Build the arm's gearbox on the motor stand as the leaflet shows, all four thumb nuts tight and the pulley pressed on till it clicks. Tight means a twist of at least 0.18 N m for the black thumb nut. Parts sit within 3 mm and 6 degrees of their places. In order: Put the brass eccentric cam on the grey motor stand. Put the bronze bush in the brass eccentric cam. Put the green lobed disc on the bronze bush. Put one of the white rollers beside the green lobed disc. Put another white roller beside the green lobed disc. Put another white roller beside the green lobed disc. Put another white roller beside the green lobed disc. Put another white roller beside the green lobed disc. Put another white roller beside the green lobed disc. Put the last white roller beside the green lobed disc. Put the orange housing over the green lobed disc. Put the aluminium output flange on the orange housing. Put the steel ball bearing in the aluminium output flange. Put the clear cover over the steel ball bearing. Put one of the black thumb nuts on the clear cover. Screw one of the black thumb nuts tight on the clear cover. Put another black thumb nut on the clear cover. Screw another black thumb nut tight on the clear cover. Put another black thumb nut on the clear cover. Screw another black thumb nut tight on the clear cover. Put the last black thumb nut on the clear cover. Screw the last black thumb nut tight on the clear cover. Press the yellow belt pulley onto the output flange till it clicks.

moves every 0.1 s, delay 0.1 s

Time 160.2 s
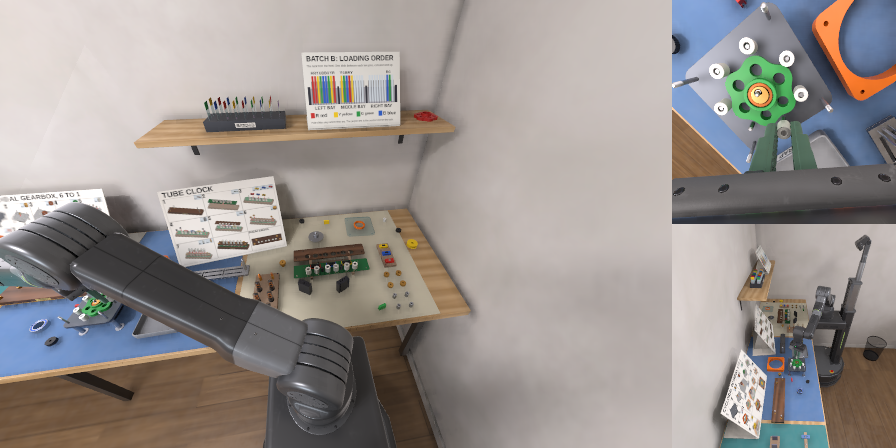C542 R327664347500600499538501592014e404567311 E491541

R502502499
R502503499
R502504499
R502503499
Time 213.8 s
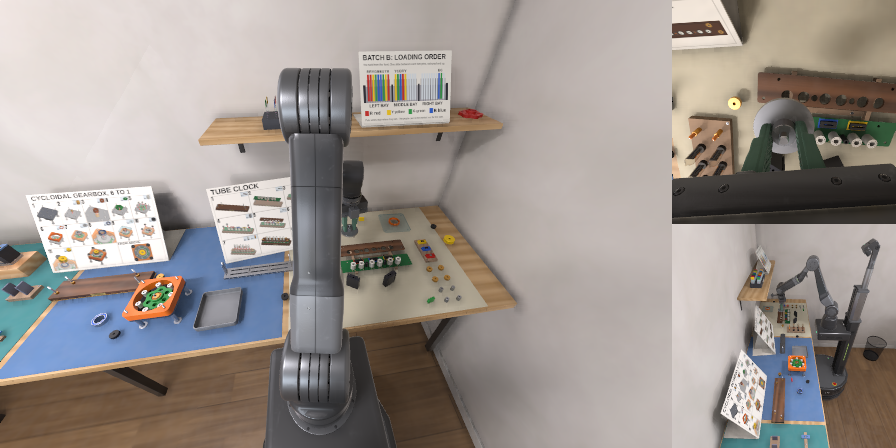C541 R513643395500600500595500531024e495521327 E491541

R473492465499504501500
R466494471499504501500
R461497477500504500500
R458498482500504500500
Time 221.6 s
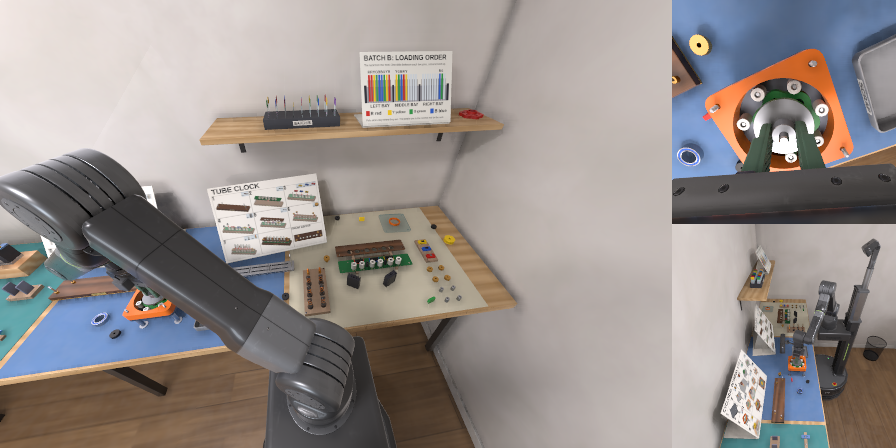C541 R360660340499600500598501482024e421542304 E491541

hold
hold
R501500500500502500500
R501500500500503500500
R501500500500503500500
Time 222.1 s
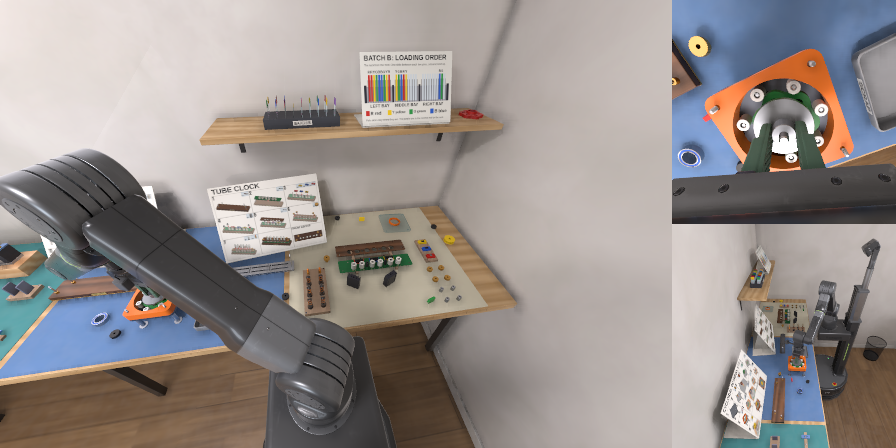C541 R359660341500600500598500479024e421542304 E491541

R501500500500504500500
R500500500500504500500
R500500500500503500500
hold
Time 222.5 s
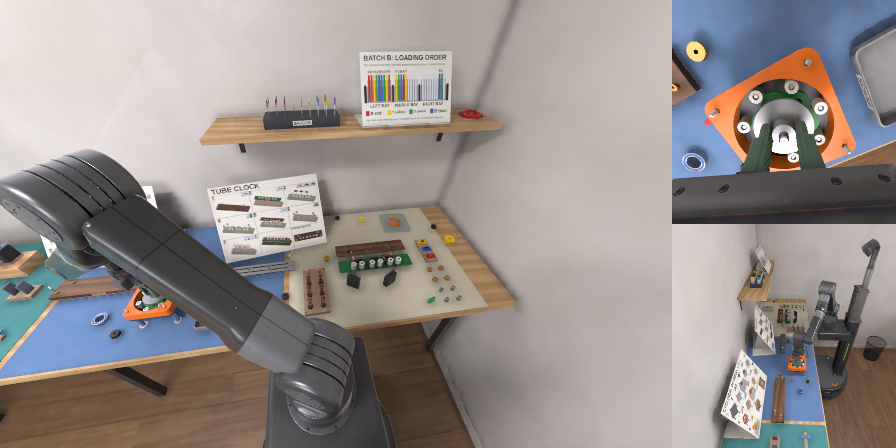C541 R359660341500600500597500474024e421543304 E491541

hold
R501500500500501500515
R501500500500501500512
hold
hold
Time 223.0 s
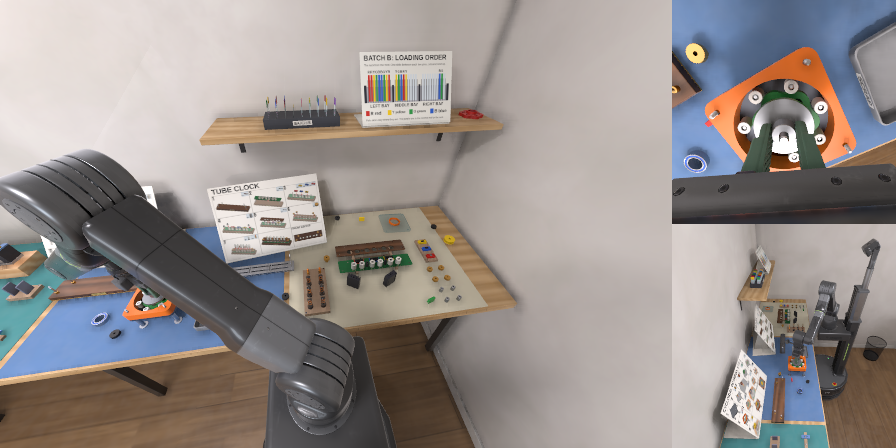C541 R359660341500600500596500473038e421543304 E491541

hold
hold
R501492499500500500518
R501485499
R501477499
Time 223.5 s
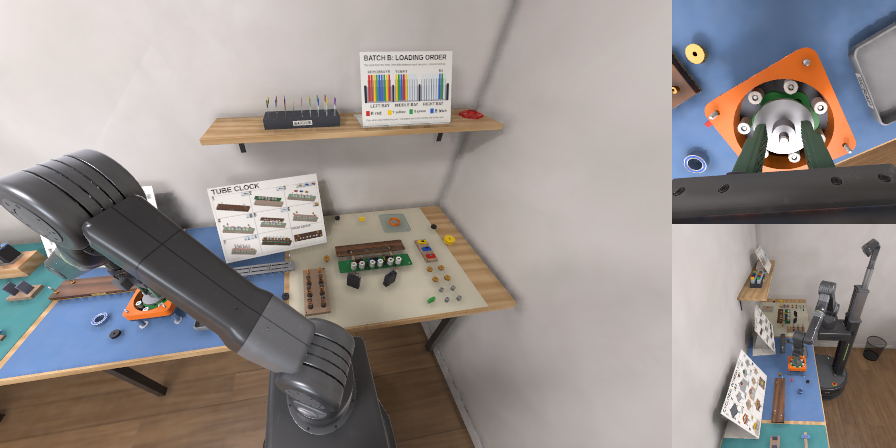C541 R359658341500600500596500473036e422541303 E491541

R498474498500499500500
R486475495500494500500
R472480492500489500500
R463492490500485500500
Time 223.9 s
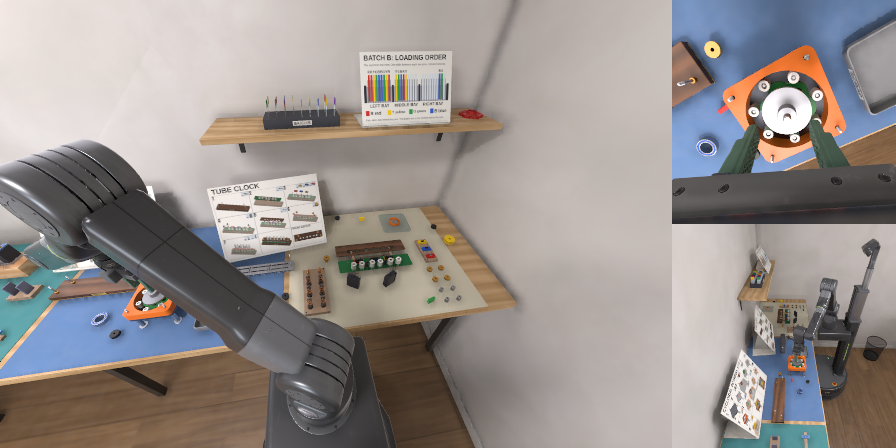C541 R355648339500600500598500479054e423540301 E491541

R459502489500484500500
R459507489500484500500
R459507489500483501500
R461509490500484501500
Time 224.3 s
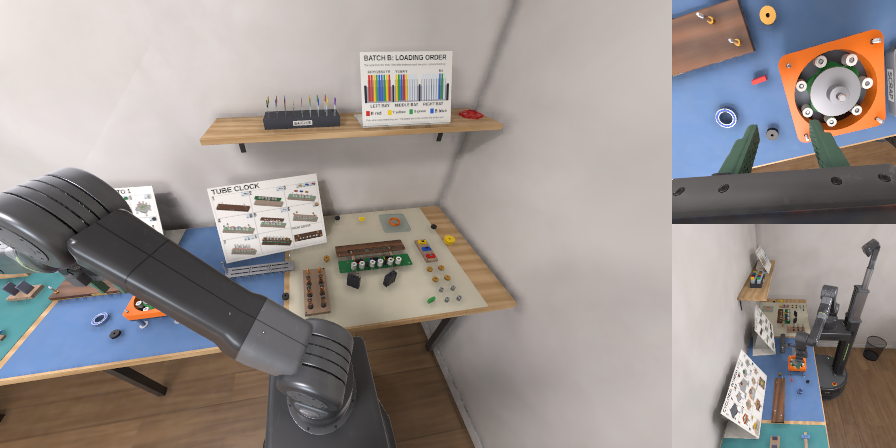C541 R337649335500600500600500504054e412552299 E491541

R462514490500485501500
R466523491500488501500
R471530492500491500500
R478530494500493500500
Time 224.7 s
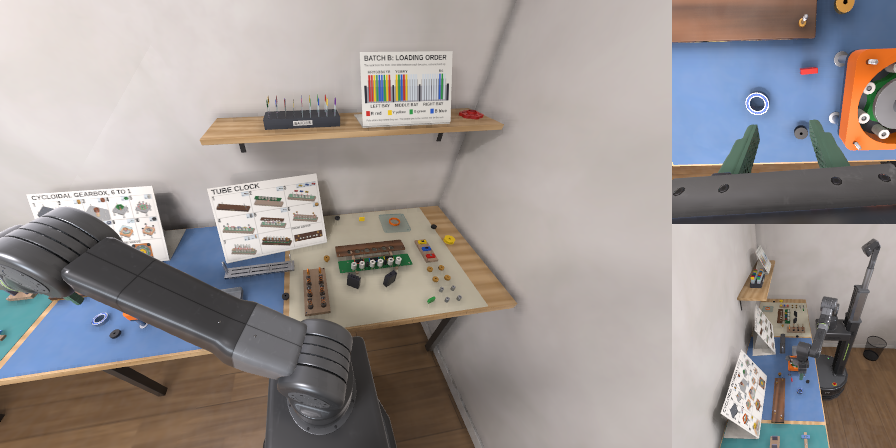C541 R321661339500600500597500523054e400573306 E491541

R484525497500495501500
R490518498
R493513498500499501500
R496507499
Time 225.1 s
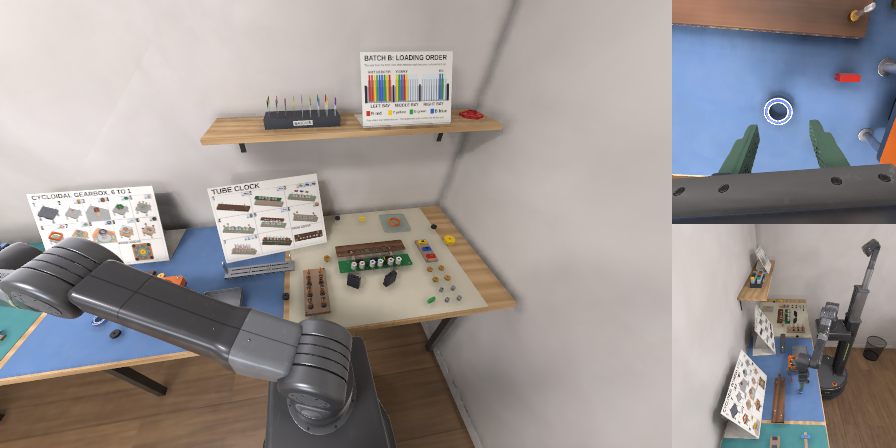C541 R314671338500600500596500529054e396583306 E491541

hold
hold
hold
R501502500
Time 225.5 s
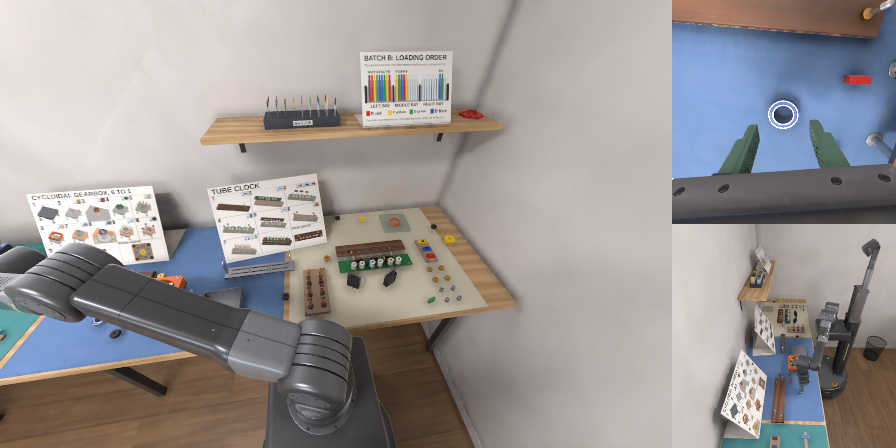C541 R313672338499600500595501530054e396584306 E491541

R501505500
R500508501
R500511501
R500515501
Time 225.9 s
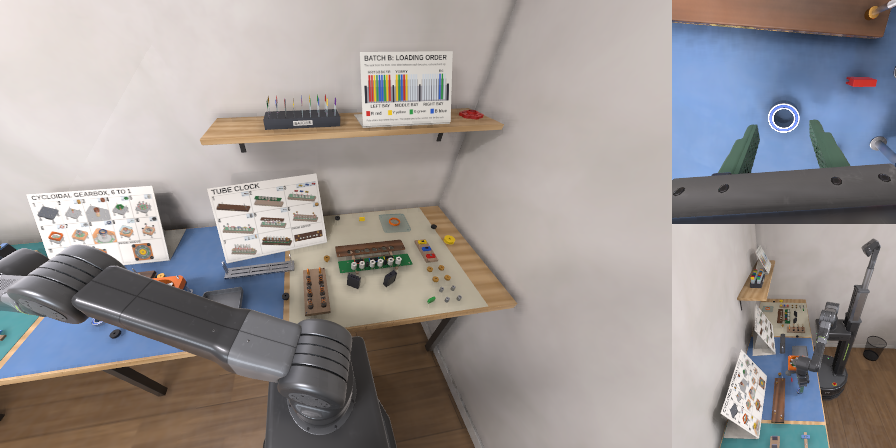C541 R313676338499600500596501530054e395586306 E491541

R501516500
R501515500
R501513500
R501509500
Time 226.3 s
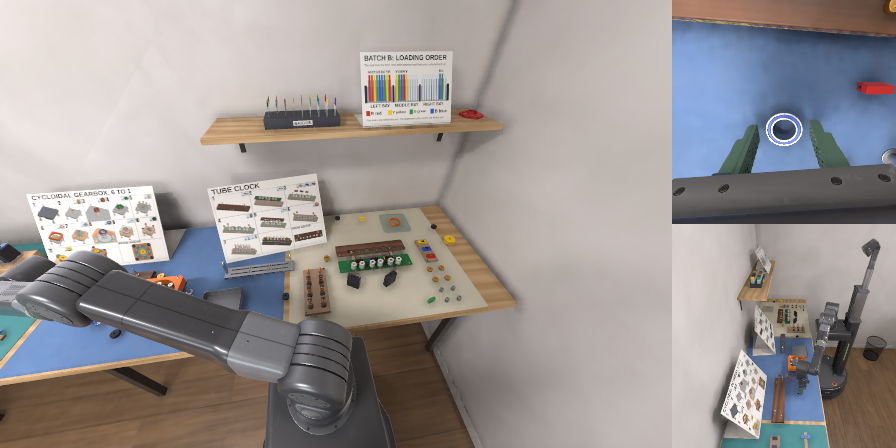C541 R313683338499600500596501530054e393590306 E491541

R501506500
R502503499500499500500
hold
hold
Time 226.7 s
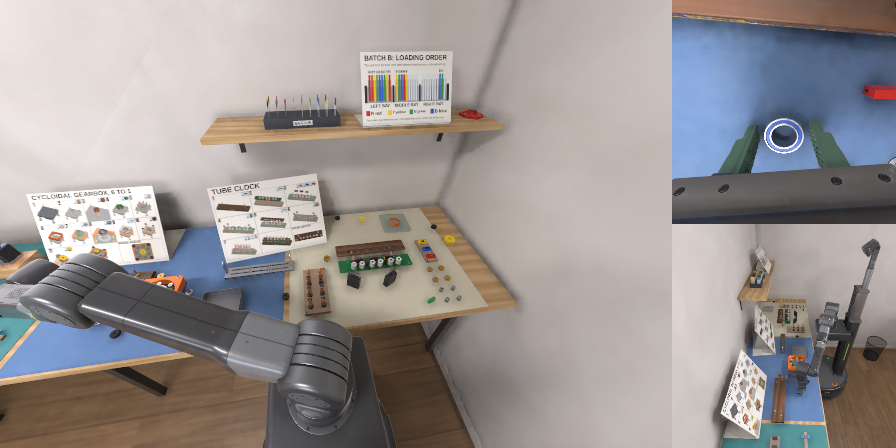C541 R313685338499600500595501530054e393591306 E491541

hold
R501499500500500500460
R501499500500500500460
R501499500500500500460
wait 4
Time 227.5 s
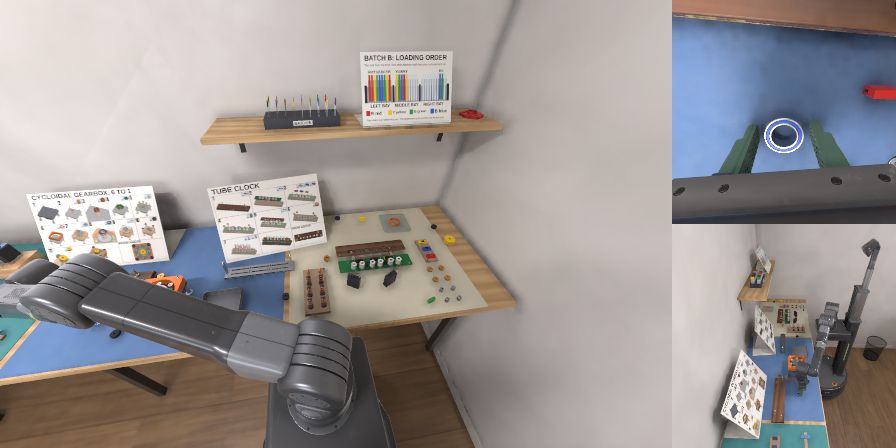C541 R313685338500600500595500530040e393592306 E491541

R501499500500500500490
R501499500500500500490
R501499499500500500490
hold
hold
R501499500
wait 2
R501493500
R500485500501501501500
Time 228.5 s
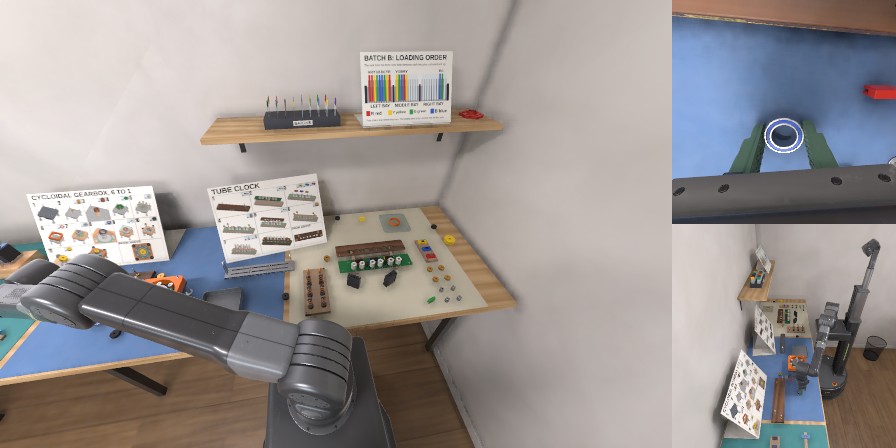C541 R313685338500600500595500531040e393591307 E491541

R501477500
R502471499500501500500
R501463499
R501458500500501500500
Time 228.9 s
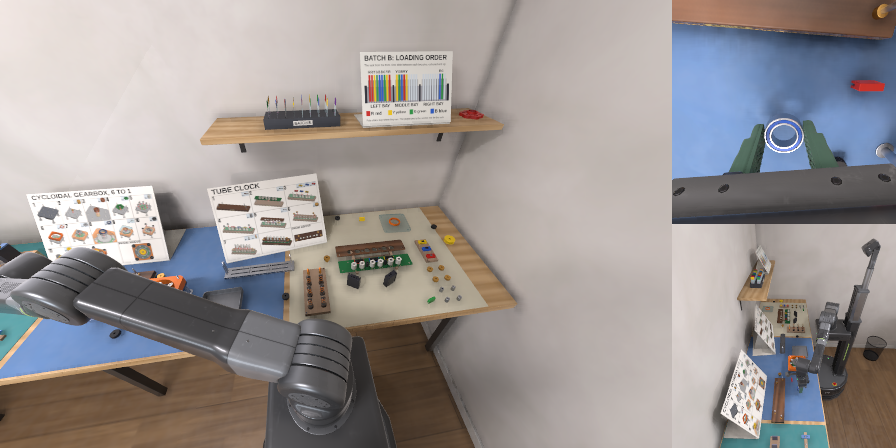C541 R313676338499600500596501529040e395586306 E491541

R502456500500502500500
R505457501
R516464504500502499500
R528472507500503500500
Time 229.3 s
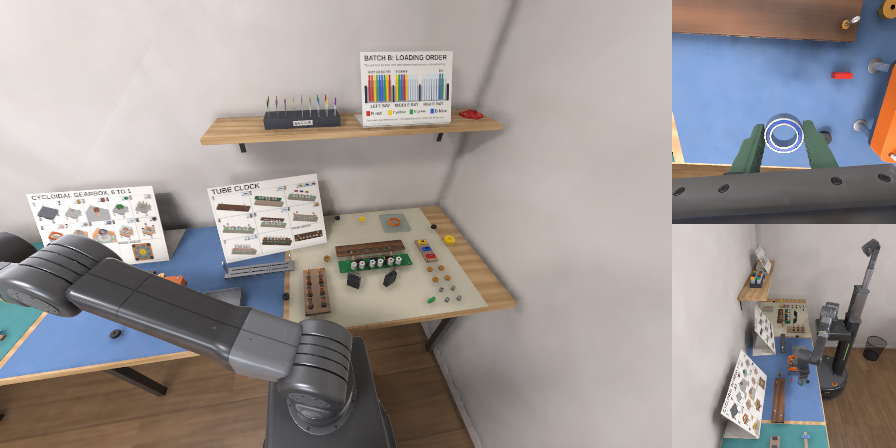C541 R313658338499600500596501527040e398578306 E491541

R537483509500504500500
R542492510500504500500
R544498510500503499500
R545498509500503499500
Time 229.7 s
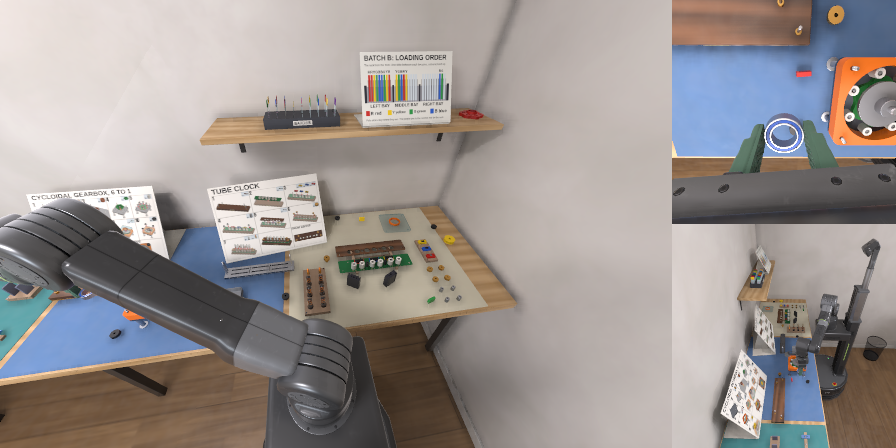C541 R330650343499600500598501522040e411557307 E491541

R544498509500504500500
R543498510500504500500
R542500510500504500500
R540503508500503500500
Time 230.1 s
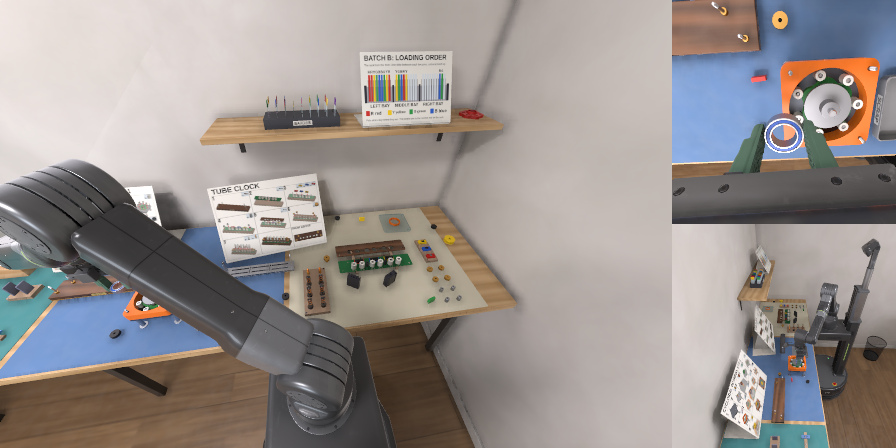C541 R348646339499600500599501517040e422541301 E491541

R530511505500502499500
R517518503
R507519501500501500500
R503514500
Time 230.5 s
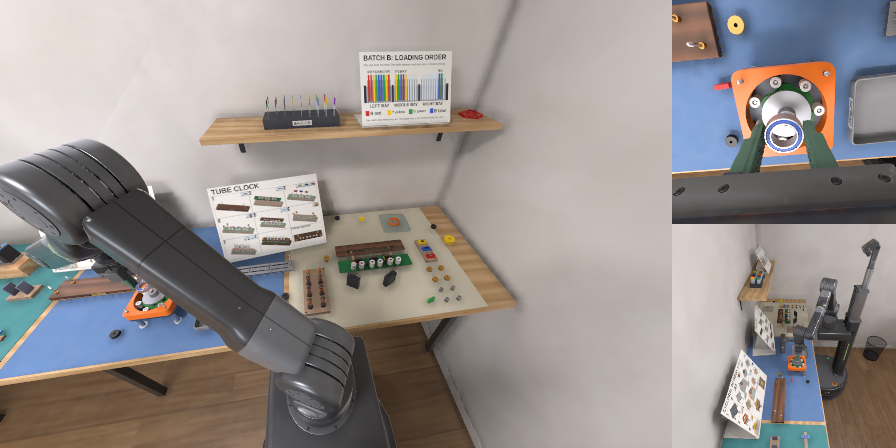C541 R359652341500600500599500514040e424540303 E491541

R502507499
hold
hold
hold
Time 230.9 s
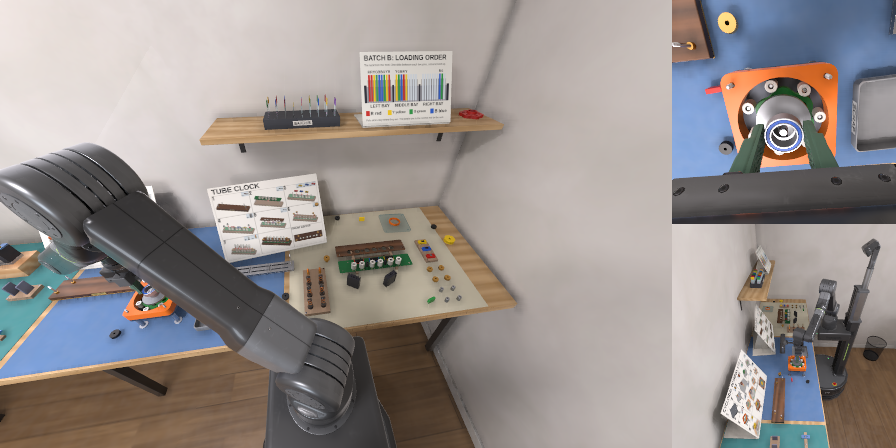C541 R359655341499600500599501514040e423540303 E491541

hold
R500499500
hold
R500499499
R501500499
R501501500
